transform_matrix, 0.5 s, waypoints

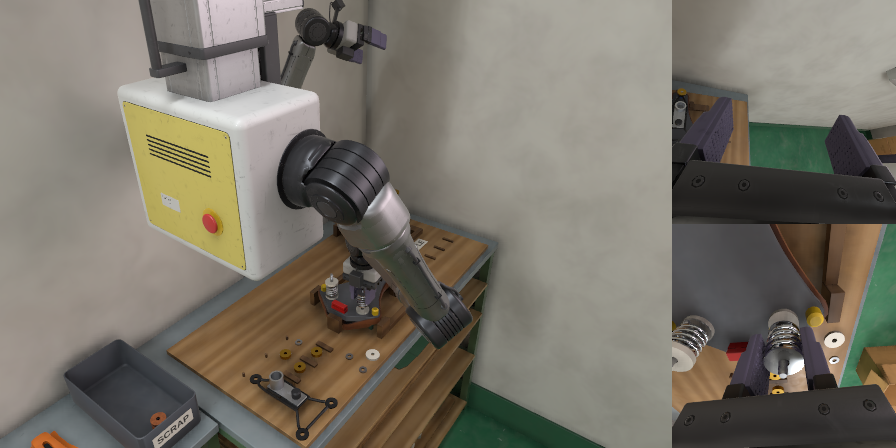R 360 -47 125, 0 0 -100, 12 -99 0, 33. L 624 128 691, 82 -42 -39, -20 -85 49, 94. Base. Camera -518 -653 972, 68 53 -51, 61 -79 -1
right matrix: 0.993 0.116 0.003 0.360 0.116 -0.993 -0.002 -0.047 0.002 0.002 -1.000 0.125; gripper: 0.033
left matrix: 0.534 -0.203 0.821 0.624 0.326 -0.847 -0.421 0.128 0.780 0.492 -0.386 0.691; gripper: 0.094
base: 0.000 0.000 0.000

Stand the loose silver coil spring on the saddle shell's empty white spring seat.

right matrix: 0.993 0.115 0.001 0.360 0.115 -0.993 0.000 -0.047 0.000 0.001 -1.000 0.112; gripper: 0.024
